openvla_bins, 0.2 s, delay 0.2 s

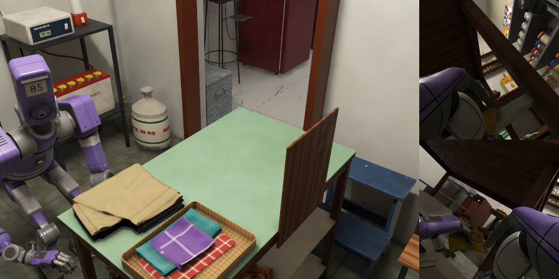R -561 517 1611, 70 66 29, 70 -53 -48, 40, tips 15 20 124, 21 74 125, 4 74 125, -12 75 122. L -389 564 1639, 42 78 -47, -16 57 80, 45, tips 15 -17 124, 21 -77 125, 4 -77 126, -13 -78 122. Base. Camera 1766, -2 -84 -54

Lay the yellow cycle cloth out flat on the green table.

128 128 128 128 128 128 106 128 128 128 128 128 128 128 128 128 128 128 128 126 124 127 128 128 128 119 128 128 128 128 128 128 128 128 128 128 128 128 128 128 128
